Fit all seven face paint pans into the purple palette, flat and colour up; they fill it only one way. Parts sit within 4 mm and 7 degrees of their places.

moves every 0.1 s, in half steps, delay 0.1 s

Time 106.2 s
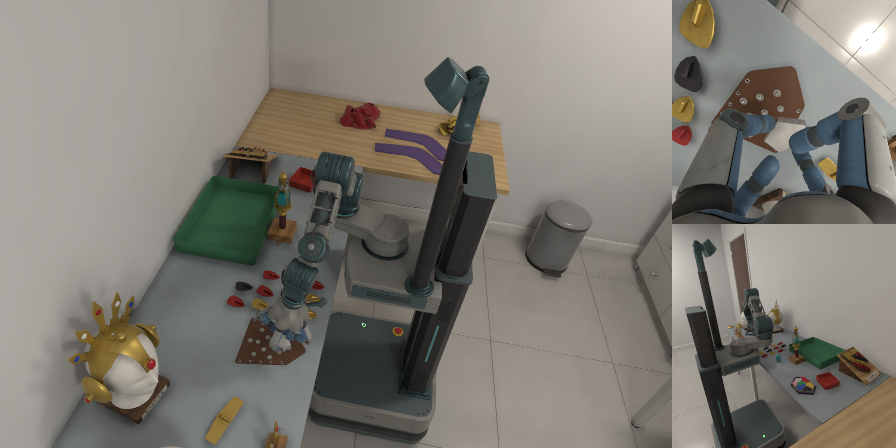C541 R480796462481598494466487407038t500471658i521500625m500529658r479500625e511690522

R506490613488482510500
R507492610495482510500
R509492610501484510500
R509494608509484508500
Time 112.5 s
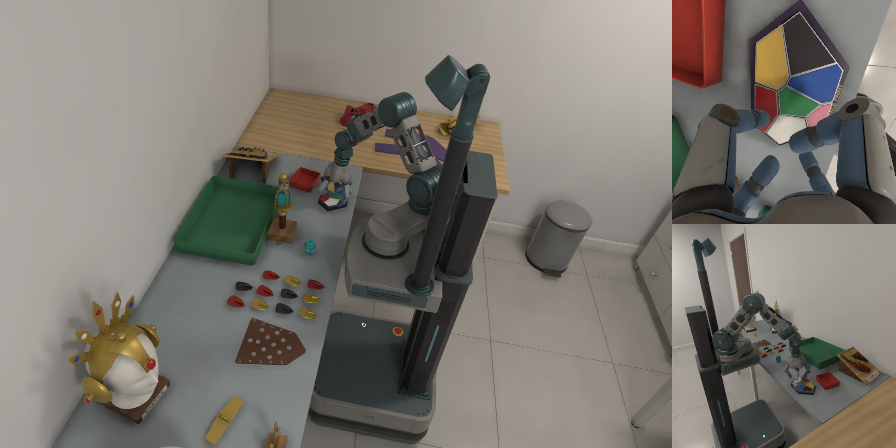C541 R516807638487599491564502423063t500463657i521500625m500545658r479500625e560691608

hold
R500482500
R500462500502500499500
R503442497508502498500
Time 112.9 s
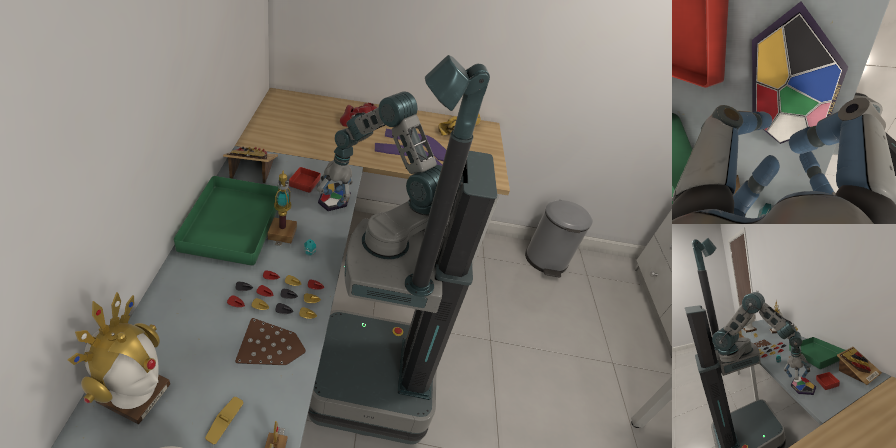C541 R516805638487599492564502423061t500465657i521500625m500545658r479500625e560690608

R510428491515502496500
R525418480522502496500
R544418471526500495500
R500500500500500500500
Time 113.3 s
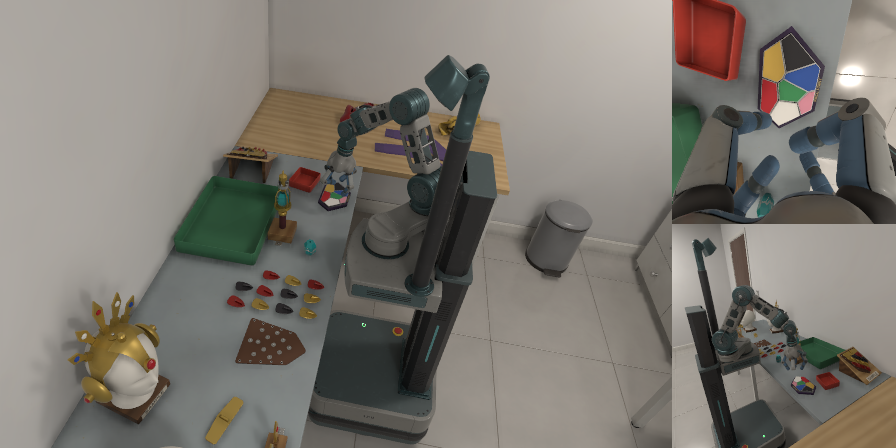C541 R520789635489599504563510423061t500465657i521500625m500545658r479500625e566681596

hold
hold
hold
hold
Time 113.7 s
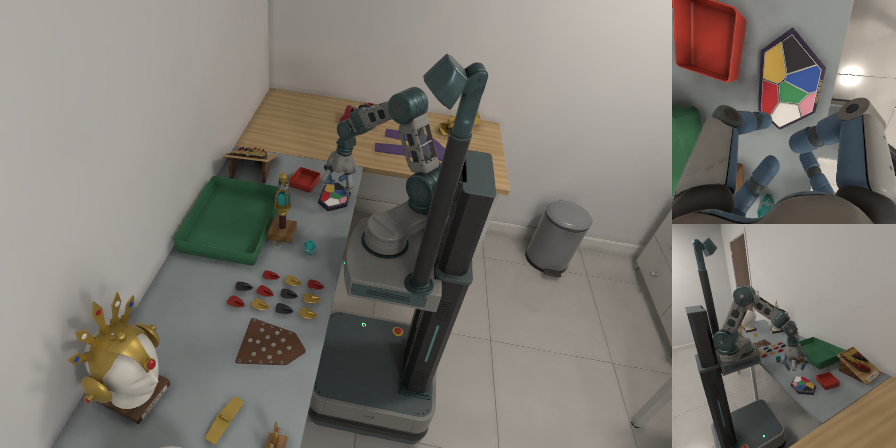C541 R519792636489599502563508423061t500465657i521500625m500545658r479500625e566681597

R501498502500502500500
R513480494507514502500
R525458486512526505500
R501498498500500500500
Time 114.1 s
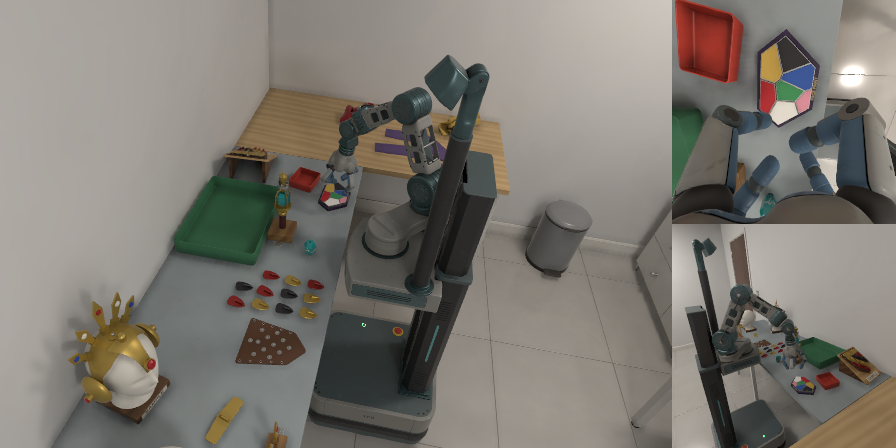C541 R520789635488599506558512419061t500465657i521500625m500545658r479500625e568679594

hold
R488518508
hold
hold
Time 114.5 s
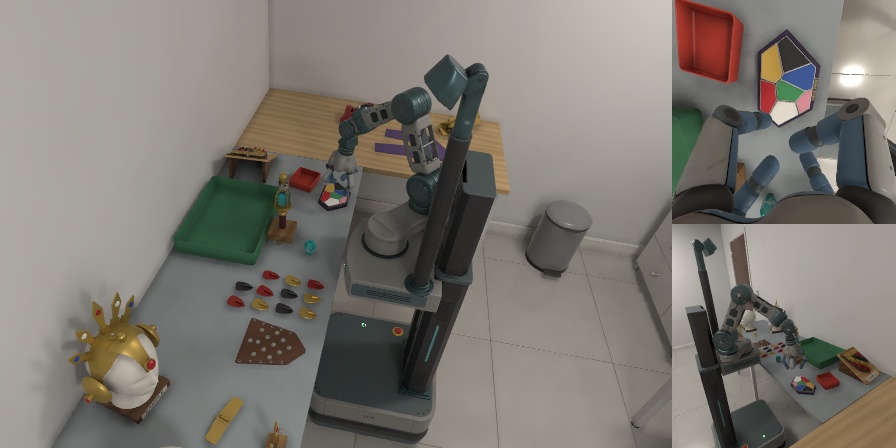C541 R520790636488599504560510421061t500465657i521500625m500545658r479500625e568679595

hold
B496500500
B484500500
B469500500
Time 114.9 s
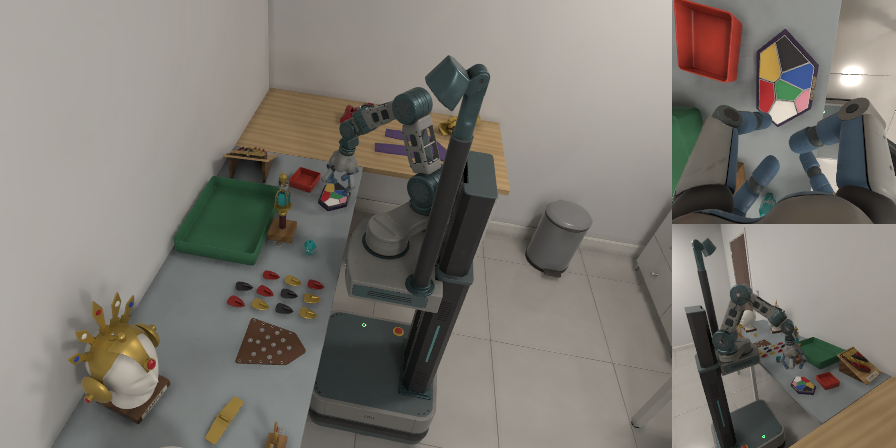C541 R521790635489599504560510421061t500465657i521500625m500545658r479500625e568679595

B456500500
B448500499
B445500499
B447500499
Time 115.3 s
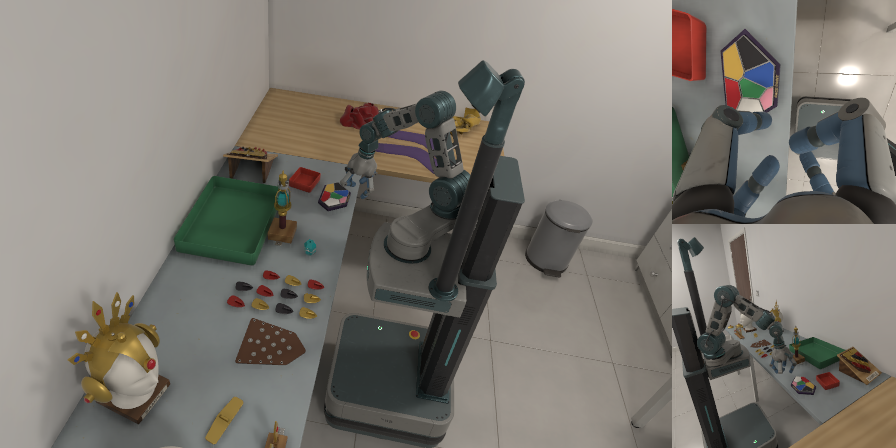C541 R541790632488599504560510421061t500465657i521500625m500545658r479500625e586679591

B454500500
B465500500
B480500500
hold
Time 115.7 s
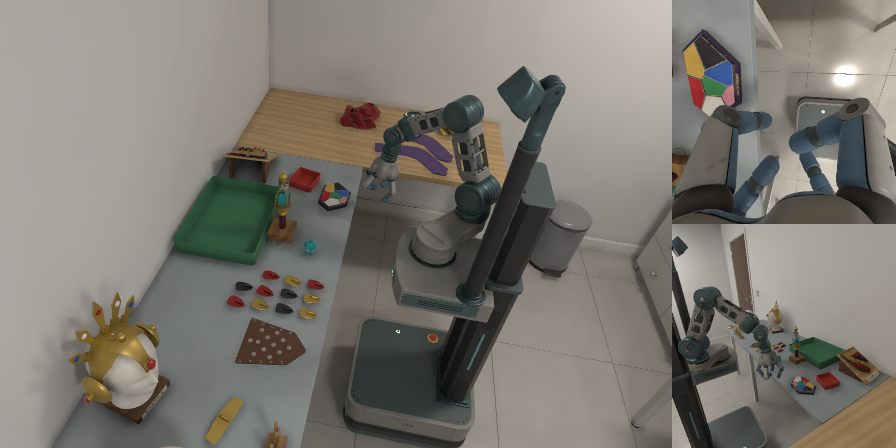C541 R559790629488599504560511420061t500465657i521500625m500545658r479500625e606679588

hold
hold
hold
hold
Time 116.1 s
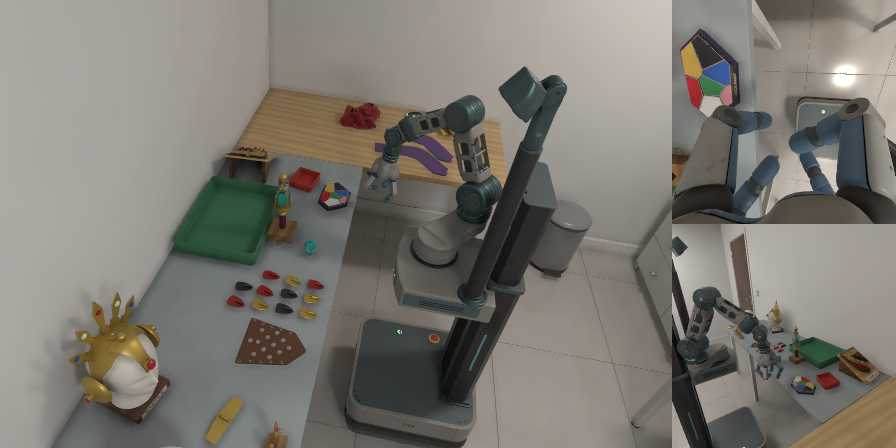C541 R559790629488599504560510421061t500465657i521500625m500545658r479500625e607679588

hold
hold
hold
hold
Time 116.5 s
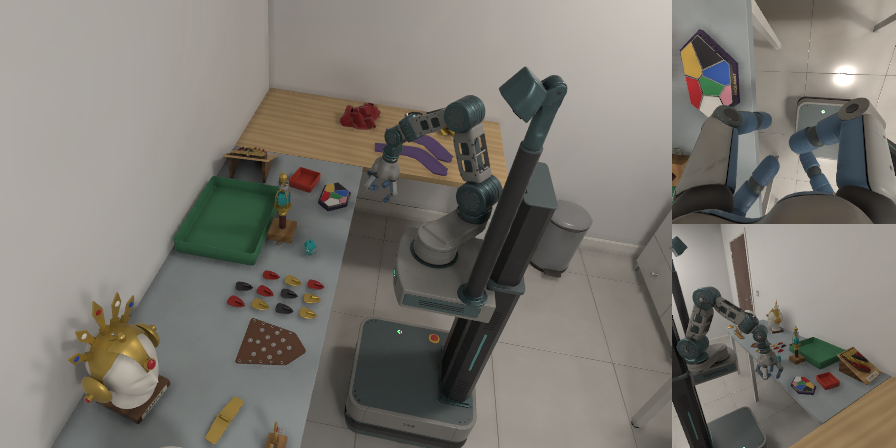C541 R559790629488599504560510420061t500465657i521500625m500545658r479500625e607679588

hold
hold
hold
hold
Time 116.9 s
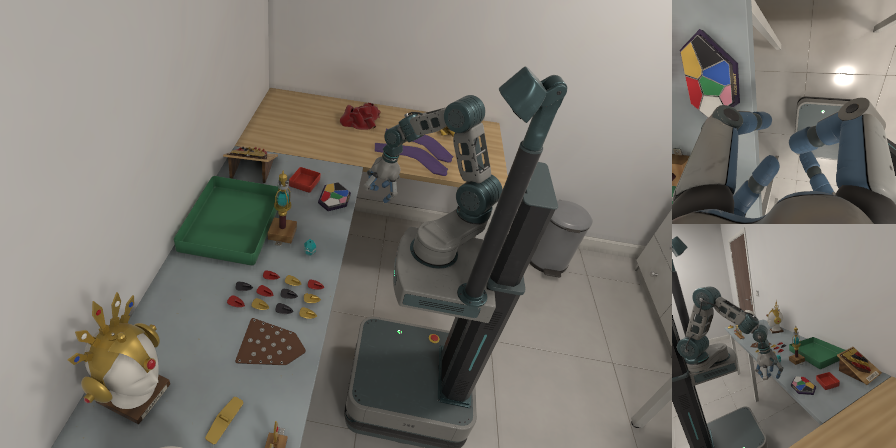C541 R559790629488599504560510420061t500465657i521500625m500545658r479500625e607679588

done
